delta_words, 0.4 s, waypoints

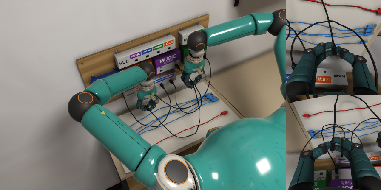R 138 746 780, -2 99 10, -94 1 -34, 5, tips 0 -14 144, 12 8 146, -12 9 146. L -67 829 731, -6 99 9, -87 0 -49, 6, tips 0 14 145, 12 -9 147, -12 -9 147. Base. Camera 980, -8 71 70, 99 11 0

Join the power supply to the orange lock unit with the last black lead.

R left 40 up 26 away 34 ccw 12 close 5t500524487i500481490m500481491 L left 6 up 4 away 56 cw 11 close 6t500484492i500514493m500515493 B500500500
